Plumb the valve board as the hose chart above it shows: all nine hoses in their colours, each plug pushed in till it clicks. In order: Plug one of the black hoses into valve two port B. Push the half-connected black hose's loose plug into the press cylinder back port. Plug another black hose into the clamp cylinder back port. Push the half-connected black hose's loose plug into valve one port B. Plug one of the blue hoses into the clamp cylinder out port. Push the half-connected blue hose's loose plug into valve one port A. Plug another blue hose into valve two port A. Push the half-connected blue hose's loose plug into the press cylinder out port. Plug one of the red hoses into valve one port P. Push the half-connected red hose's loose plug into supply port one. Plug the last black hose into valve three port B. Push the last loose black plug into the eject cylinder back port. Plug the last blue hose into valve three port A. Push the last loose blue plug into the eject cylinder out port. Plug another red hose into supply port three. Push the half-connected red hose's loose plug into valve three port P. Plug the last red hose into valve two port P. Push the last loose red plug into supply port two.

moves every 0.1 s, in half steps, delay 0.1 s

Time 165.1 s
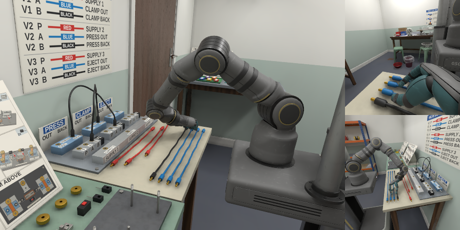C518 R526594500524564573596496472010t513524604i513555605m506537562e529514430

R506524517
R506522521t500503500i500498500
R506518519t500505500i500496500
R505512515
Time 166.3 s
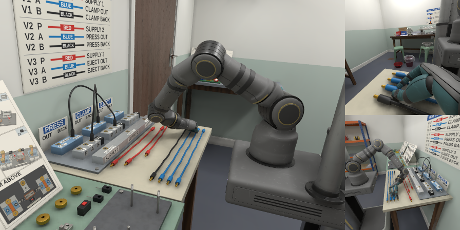C518 R527598504524564573596496471000t516530605i514548605m506537562e527517433

R498454500498502502500
R497414494497506508500t499508498m500500498e543436508
R486380481494518520500m500500498
R475364465489530531500m500500498
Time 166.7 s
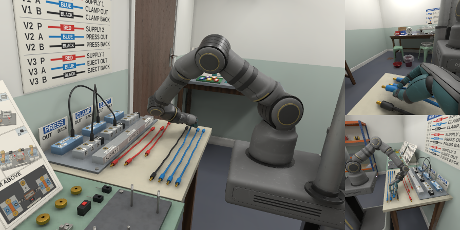C518 R527590503524566572595498470000t514532604i514549605m506537559e529513433

R463376448484542543500m500500498
R454396437479548548500
R444424430479552552500
R432444429477554554500
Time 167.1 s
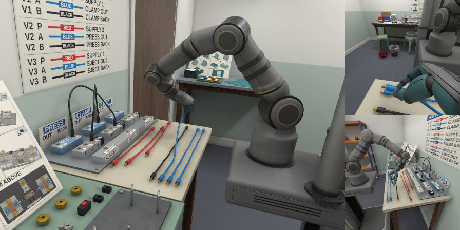C518 R521572495522576561585516449000t514532604i514549605m506537557e541500435

R412460433477556556500m500500501
R393470441477556556500
R374478450477554556500
R364484455477554556500
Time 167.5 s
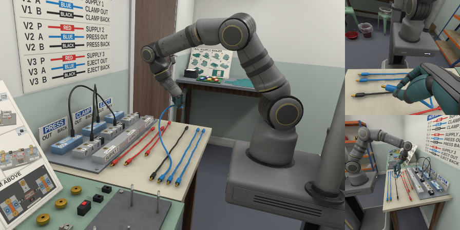C518 R507566484513588546558531425000t514532604i514549605m506537558e545497438

R361490458476554558500e474522518
R361494460476554558500
R363498463478556558500
R361500466478556558500
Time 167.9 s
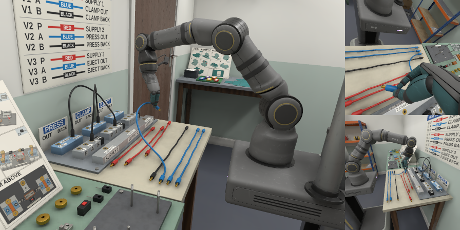C518 R484564477496594534523534409000t514532604i514549605m506537558e541500441

R362502473476556558500
R361504481476554558500
R363506487476554558500
R364508495478554558500
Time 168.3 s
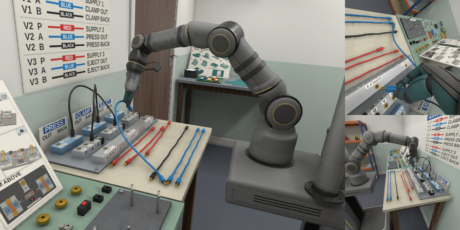C518 R462565472476593527485524404000t514532604i514549605m506537558e539503443

R367514501478556558500
R373518508478556558500
R382532513478554556500e479528512
R398544518481548550500e477534514
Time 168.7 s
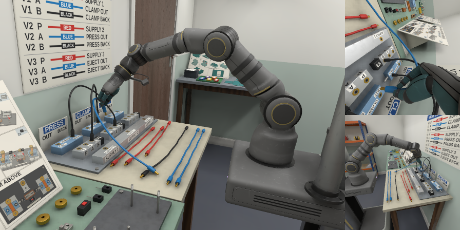C518 R440566472455586526453503412000t514532604i514549605m506537558e537506445

R430556515487536535500
R463556512
R485542507497510510500
hold
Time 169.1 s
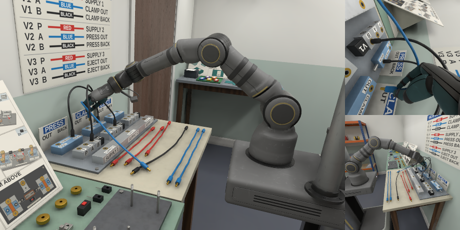C518 R429574474446578530439487422000t514532604i514549605m506537558e533511447

hold
Rm500500499
Rm500500498
hold
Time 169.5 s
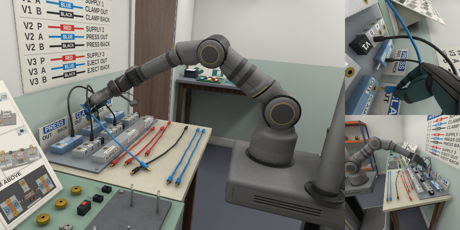C518 R428576474445578530438486423000t514532604i514549605m506537557e532512448

hold
hold
hold
hold
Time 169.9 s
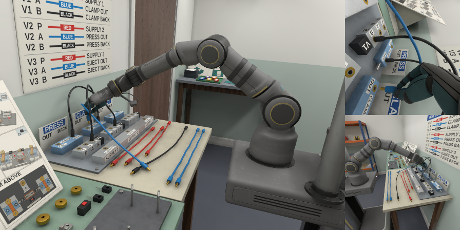C518 R428576475445578530438486423000t514532604i514548605m506537556e532512448

hold
hold
hold
hold
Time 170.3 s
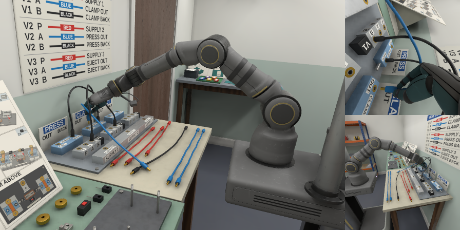C518 R428576475445578530438486423000t514532604i514549605m506537556e532512448

hold
hold
hold
R502512502
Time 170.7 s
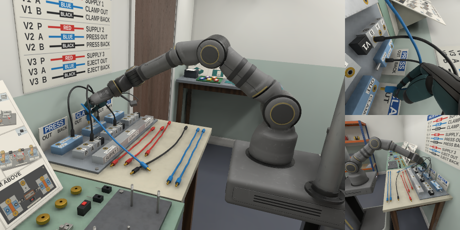C518 R428576475445578530438486423000t514532604i514549605m506537556e532512448

R502522502
R500526502
R498520502
R494514501
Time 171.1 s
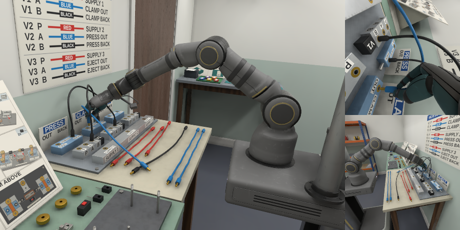C518 R428579475445578530438486423000t514532604i514549605m506537556e532513449

R492510501
R490508501
R490508501
R494508499
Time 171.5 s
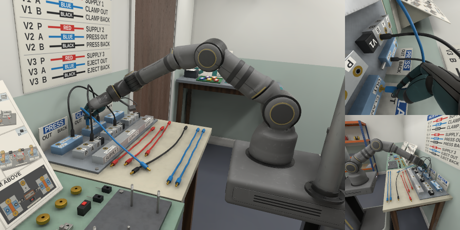C518 R427581475445578530438486423000t514532604i514549605m506537556e531515449

R500506500
hold
hold
hold
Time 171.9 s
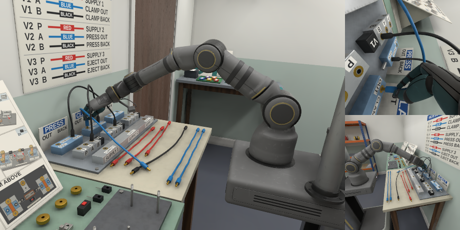C518 R427582475445578530438486423000t513532604i514549605m506537556e530515449

hold
R502508504m500500501
R502512504
R504518504
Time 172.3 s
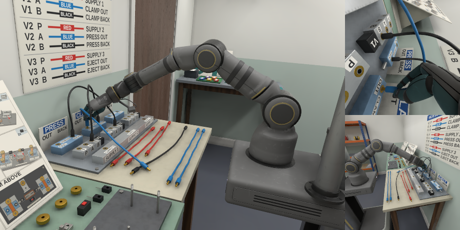C518 R427582475444578530438486423000t513532604i514549605m506537556e530515450

R504520504m500500501
R504520504
R504522504t501507498
R504526504
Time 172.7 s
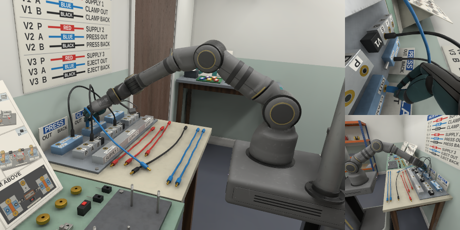C518 R427583475444577530438485423000t512532604i514549606m506537557e530516450

R504528504
hold
hold
hold
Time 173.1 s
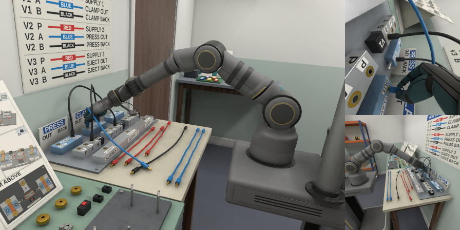C518 R428585475444577530438485423000t508533604i514551606m506537557e530516451

Rt506508498i501488496
Rt506509498i501487496
Rt506510497i502486495m500500499
Rt507511497i503484495
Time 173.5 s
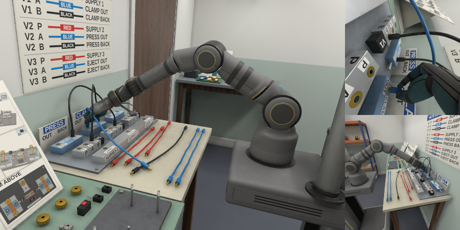C518 R428585475444577530438485423000t507533604i513551606m506537557e530516451

Rt507512496i503483494m500500498
R498514504
R498510504t507511496i502484494
R500502502t506503499i501491497m500500502
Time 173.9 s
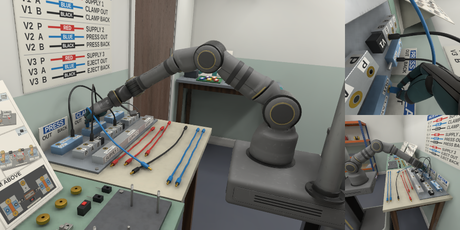C518 R428585475444577530438485423000t507534603i513551606m506537556e530516451

R498496500507500495500t506495501i500499499m499501504
R492492499521500488500t506492501i500503499m499500504
R488486499527500487500t506493501m500500503
R486482501m500500502
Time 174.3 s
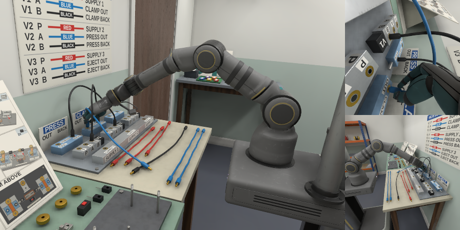C518 R427585475447577534438492422004t512528604i513552605m505537559e530516449

Rt500505500m500499503
Rt499506500i499501500
R498496502502500498500t499506500
Rt500505500i500501500
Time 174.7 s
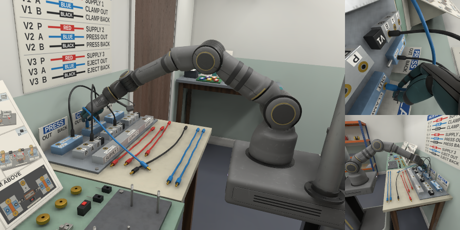C518 R426583475449577540438499422002t513530605i513553605m505536562e529516446

Rt500505500
R500500500t500505500
Rt500502499i500499500
R500502500t501508496i501492498m500500498
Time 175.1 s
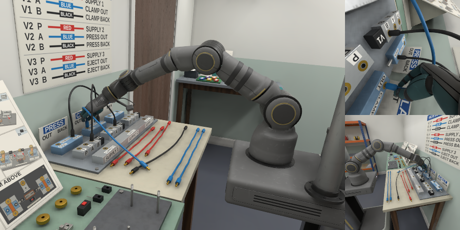C518 R426583475450577540438500422000t513534605i513554605m505536563e529516446

R502504500t502515494i502486496m500500497
R504506500t502519492i502483494
R504510498t502515494i502488496m500500497
R504512500t502517493i502486495
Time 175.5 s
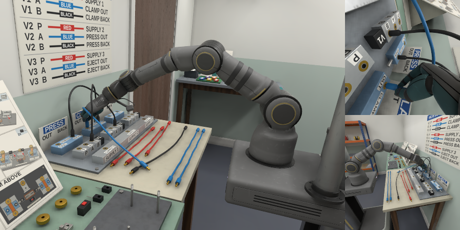C518 R426583475450576540438500422000t512536604i513550604m505536560e529516446

R502514500t503517492i503485494m500500497
R502518500
R502520500m500500497
R504522500
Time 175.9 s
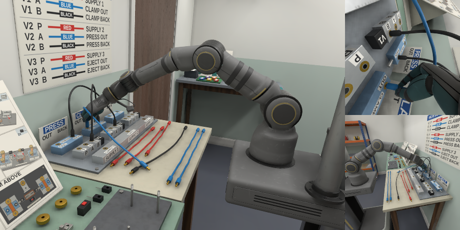C518 R426584475449576540438500422000t512536604i513550604m505536557e529516446

R504524502
Rm500500498
hold
hold
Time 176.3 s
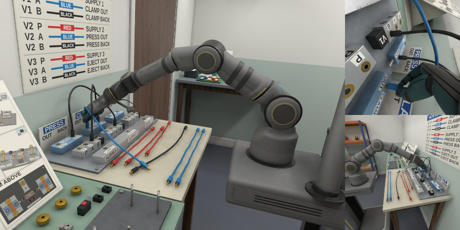C518 R426584475449576540438499422000t511537603i513551605m505537555e529516447

Rt504516493m500501499
hold
R502516502t504514494i502485494
R500504502t503504498i501491498m500500503
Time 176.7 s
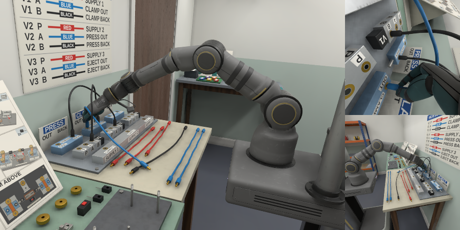C518 R426584475449576540438499422000t510537603i513551605m505537553e529516447

R500498500t503493501i500499500m500498505
R500496498t503489502i500501501m500499505
R500494498t503489501i500502500
R498492500t502491501i500502501m500500503
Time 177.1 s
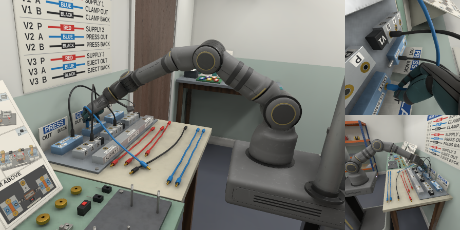C518 R426584475450577540438500422002t512530604i513552605m505536558e529516446

R496492502t500505500m500501505
Rt500506500m500501504
R498498502t499507500i500499500
Rt500506499i500499499
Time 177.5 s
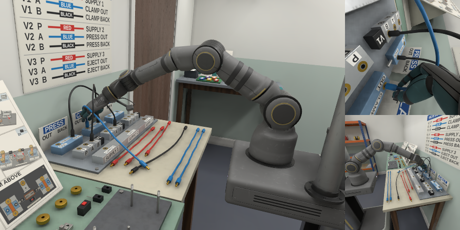C518 R426583475450577540438500422003t513530605i513554606m505537562e529516446

Rt500506500
Rt500505500
R500502500t500502499i500497499
R500502500t501510496i502489497m500500498
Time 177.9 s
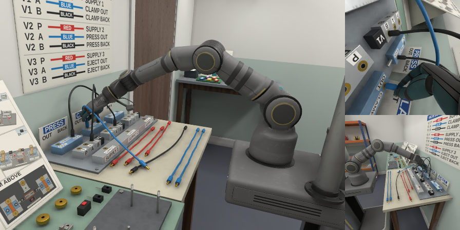C518 R426583475450577540438500422000t513534605i513553605m505537563e529516446

R502504500t502517492i503483494m500500497
R504508500t502516493
R504510500t502513494i502488496m500500497
R504514500t502514494i502486495
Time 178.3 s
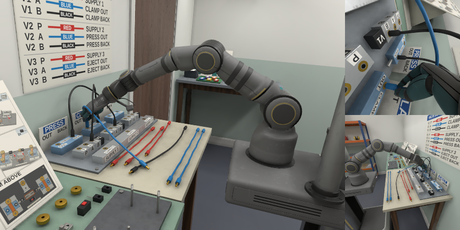C518 R426583475449576540438500422000t513536604i514549604m505537560e529516446

R504516500t502516493i502484494m500500497
R504518500t502517492
R502520502m500500497
R502524502
